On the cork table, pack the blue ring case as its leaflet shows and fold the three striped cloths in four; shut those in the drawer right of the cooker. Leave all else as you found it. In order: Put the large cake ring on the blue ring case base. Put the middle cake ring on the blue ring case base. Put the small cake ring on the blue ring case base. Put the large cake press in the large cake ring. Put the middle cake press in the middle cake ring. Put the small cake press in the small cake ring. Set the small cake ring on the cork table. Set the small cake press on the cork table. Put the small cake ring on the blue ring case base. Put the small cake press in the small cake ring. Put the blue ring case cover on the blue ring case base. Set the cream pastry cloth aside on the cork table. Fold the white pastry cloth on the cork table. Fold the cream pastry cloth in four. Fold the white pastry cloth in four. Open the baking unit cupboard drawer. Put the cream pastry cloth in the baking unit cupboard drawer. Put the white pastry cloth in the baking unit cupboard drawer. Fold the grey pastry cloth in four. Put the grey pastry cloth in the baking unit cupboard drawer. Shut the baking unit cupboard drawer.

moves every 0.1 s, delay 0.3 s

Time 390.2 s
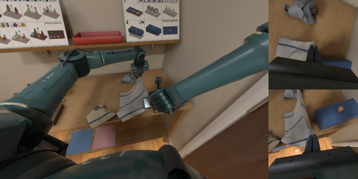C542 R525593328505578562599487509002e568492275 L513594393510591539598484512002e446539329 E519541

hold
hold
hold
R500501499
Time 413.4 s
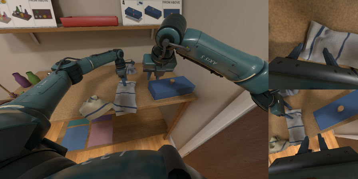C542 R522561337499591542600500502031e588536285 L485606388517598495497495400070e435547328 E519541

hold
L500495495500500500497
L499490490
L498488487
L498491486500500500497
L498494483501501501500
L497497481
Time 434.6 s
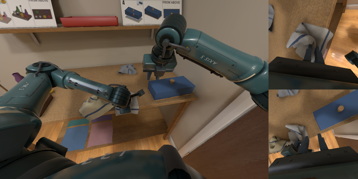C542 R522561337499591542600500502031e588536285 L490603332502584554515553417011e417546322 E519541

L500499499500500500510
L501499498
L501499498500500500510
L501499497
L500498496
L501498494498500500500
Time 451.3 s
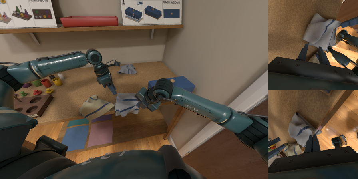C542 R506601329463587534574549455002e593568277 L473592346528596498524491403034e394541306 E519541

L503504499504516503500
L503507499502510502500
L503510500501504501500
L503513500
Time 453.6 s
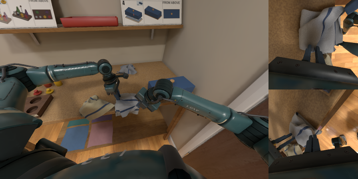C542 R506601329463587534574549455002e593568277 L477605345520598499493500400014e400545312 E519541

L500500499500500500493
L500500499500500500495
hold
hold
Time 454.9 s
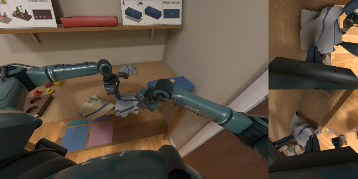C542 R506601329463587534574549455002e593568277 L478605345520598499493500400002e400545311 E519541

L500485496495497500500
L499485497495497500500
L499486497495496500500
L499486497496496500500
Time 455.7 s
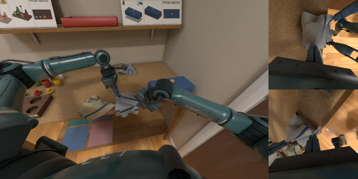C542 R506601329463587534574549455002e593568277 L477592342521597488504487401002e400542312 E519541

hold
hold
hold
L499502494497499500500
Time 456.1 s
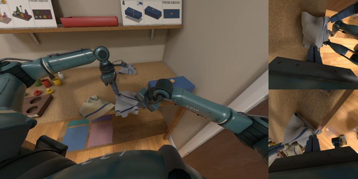C542 R506601329463586534574549455002e593568277 L477590341521596485507483402002e400541312 E519541

L498503488495499499500
L497504486494499499500
L498504486494499499500
L498505486494499499500
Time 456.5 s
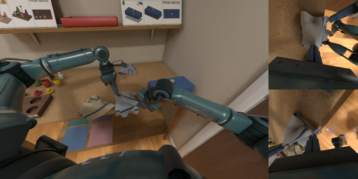C542 R506601329463586534574549455002e593568277 L477590339522596482508480402002e399542311 E519541

L498505487494499499500
L499506489495499499500
L500507491496499500500
L500507492496499500500
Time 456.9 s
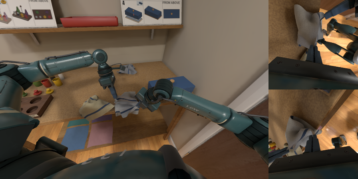C542 R506601329463587534574549455002e593568277 L476592334524594475508472404002e398542310 E519541

L499507493497499499500
L499508493497499499500
L499508494497499500500e499500499
L500508497498500500500e500500500
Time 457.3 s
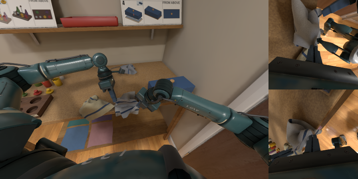C542 R506601329463587534574549455002e593568277 L476594330525592470510466406002e397544309 E519541

L500507499
L500508499
L499508500
L499507501
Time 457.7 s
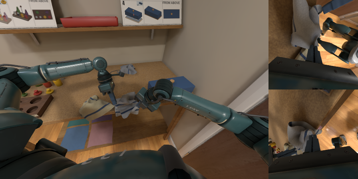C542 R506601329463587534574549455002e593568277 L475598328525591467510463407002e396544309 E519541

L499506501
L500504500
L500503500
hold
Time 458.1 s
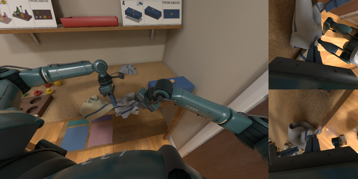C542 R506601329463587534574549455002e593568277 L475601328525591467510463407002e396545308 E519541

hold
hold
R502502499
R503505498
R503506498
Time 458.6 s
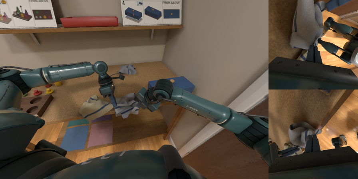C542 R506601329463587534574549455002e593568277 L475602328525591467510464407002e396546308 E519541

R502505499500500500510 L500500500500500500510
R502504499 L500500500500500500509
R502503499500500500514 L500499499500500500514
R502500499 L500498499
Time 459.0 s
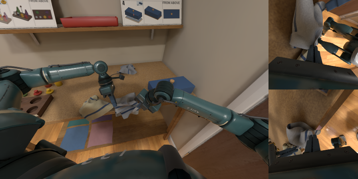C542 R507603328463586534574549455008e594569276 L475602328525591467510464407008e396546308 E519541

R502498499 L500497499500500500506
R504496498 L499495499
R506494496 L498492499
R508492494 L497490498
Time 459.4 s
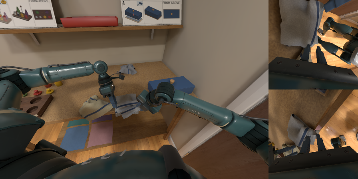C542 R508604327463586534574549455022e595569275 L475601328525591467510464407022e396546308 E519541

R508491494 L497490498
R508490494500500500503 L496489498
R507488495 L495488499500500500503
R507486495500498497500 L493487501503499501500
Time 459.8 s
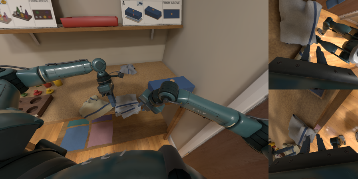C542 R511601326463586534574549455022e597568274 L474598327525591467510464407022e395545308 E519541

R506483497501496494500 L491486502505499501500
R504481497501495493500 L490485502506499501500
R504480497501495493500e497486508 L489484503506498501500
R504480497501495493503 L488484503506498502500e491493491
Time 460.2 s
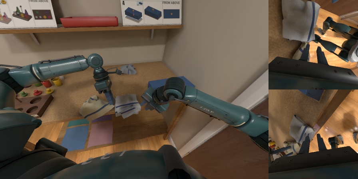C542 R514595323466588534577547457025e600564274 L471592327525592471511467406025e392543305 E519541

R504479498501495493500 L488484503506499502503e492493491
R504479498501495493500e498488505 L488484503507499501500e492493490
R504480498500495493500e496484507 L488485503507499501500
R504479498500496493500 L488484503506499501500
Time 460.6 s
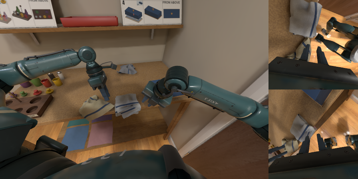C542 R516587322472590533584540463028e599559276 L467586328524595479514475404025e390541302 E519541

R504479498501496493500 L488484503506498501500
R504481498501495493500 L490485503506498502500
R503484498501495494503 L491488503506499502500
R502489499500497496500 L494492502
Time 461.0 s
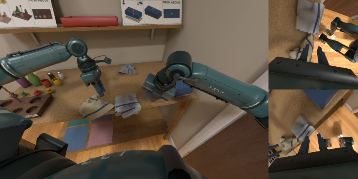C542 R518576321480592532591530470028e597549280 L461578330523597490516486402028e386538297 E519541

R502494500 L496495501501500500500
R501497500 L498497500
hold
L500500500
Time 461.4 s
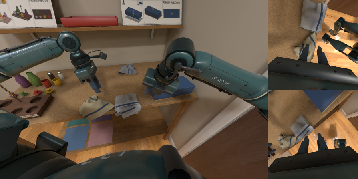C542 R519571321484593532594525475031e596544281 L459574331521598495517492402028e384538295 E519541

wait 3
B499501502
B496505508
B493511516
B489517524
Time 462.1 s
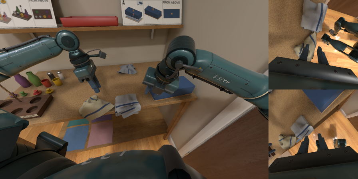C542 R519571321484593532594525475031e596544281 L458574331521598495517492402028e384538295 E519541

B485521532
B481525539
B478529545
B476532550
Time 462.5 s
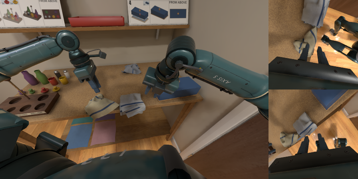C542 R519571321484593532593525475031e596544281 L458574331521598495517491402028e384538295 E519541

B475534553
B474535555
R500500500 B473536556
B474535555
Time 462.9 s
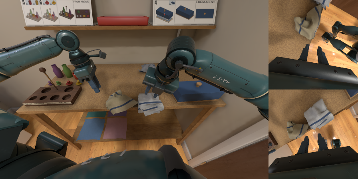C542 R519571321484593532594525475031e593544282 L458574331521598495517491402028e381538292 E519541

B475533552
B477531548
B479528544
B482524538
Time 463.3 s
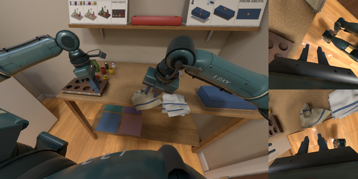C542 R519571321484593532594525475031e596544281 L458574331522598495517492402028e384538295 E519541

B485520531
B489515523
B494510515
B498504507
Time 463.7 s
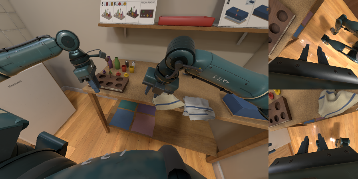C542 R519571321484593532594525475031e596544281 L458574331522598495517491402028e385538295 E519541

hold
hold
hold
hold
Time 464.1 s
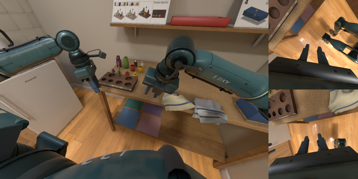C542 R519571321484593532594525475031e596544281 L458574331522598495517491402028e384538295 E519541

E498500
E484500
E457500
E428500
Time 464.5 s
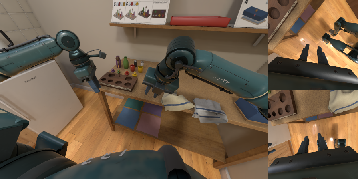C542 R519571321484593532594525475031e596544281 L458574331521598495517492402028e384538295 E519541

E412500
E419500
E446500
hold
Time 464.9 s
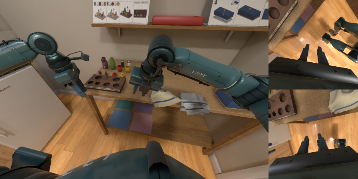C542 R501571322478593528597525493031e584544298 L440574321522598499535492407028e374538272 E508541

hold
hold
hold
hold
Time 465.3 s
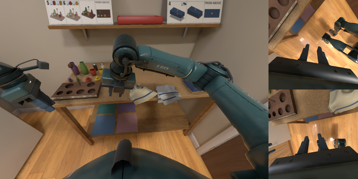C542 R479571320472593522596525515031e566544315 L420574304521598504556492418028e367538241 E495541

hold
R509498503497506500500 L508494505500498501503
R517496505495512500500 L515488510501497501505
R521495507493515500500 L519484513501497501500
R520495506493515500500 L518484513501496501500
R521495507493515499500 L518485513501496501500
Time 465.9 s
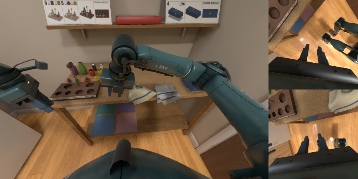C542 R481570321473594521596525510031e568544316 L422572305521598505558492419033e368537244 E494541

R521495507494514499503 L518486513501496501500
R521495506494514500500e515493497 L518485513501496501500
R520495506493515500500e517488497 L519485512501496502504
R520495506493515500500e515490497 L519485512501496502500
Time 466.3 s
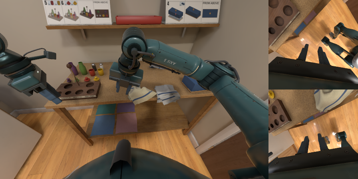C542 R490568323478596517596524486031e573543315 L429566310518598507562494422033e371534255 E494541

R520495506493515500500 L518485513501497501503
R520495506493514500500 L518485513501497501500
R520495506493514499500e516485494 L518485512501496501500
R520495506494515499503e516485494 L516487511501496501500
